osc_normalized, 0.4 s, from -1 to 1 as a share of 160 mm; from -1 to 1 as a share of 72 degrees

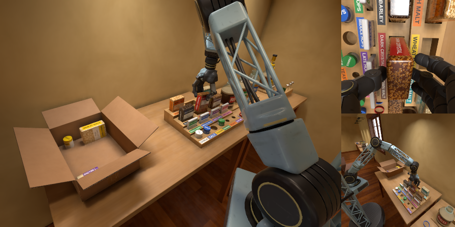R 419 -661 171, 4 -3 -100, 88 -47 5, 35, tips 0 -30 175, 30 38 178, 0 28 179, -30 39 178. Base. Camera 231 338 667, 32 -78 -54, -91 -40 5

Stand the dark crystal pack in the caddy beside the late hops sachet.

[0.019, 0.035, -0.117, -0.070, 0.038, 0.007, 0.74, 0.000, 0.000, 0.000, 0.000, 0.000, 0.000, 0.000, 0.000, 0.000, 0.000, 0.000, 0.000, 0.000, 0.000, 0.000]
